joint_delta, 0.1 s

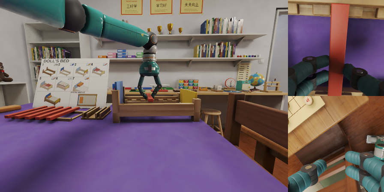R joints 135 105 -85 133 111 -91 -122, 375 -293 970, 9 0 -100, -100 0 -9, 25, tips 0 -22 145, 12 21 146, -12 21 147. L joints 117 69 -89 67 -76 85 -31, 630 338 872, 0 0 -100, 59 -80 0, 14, tips 0 16 144, 12 -15 146, -12 -15 146. Torso joints 368. Base. Head 34 9. Camera 170 52 949, 82 56 -15, 56 -83 0

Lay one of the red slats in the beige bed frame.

R500500500500500500500499t500500500i500500500m500500500 L498498500494502501498486t500482492i500515494m500515494 B500500500
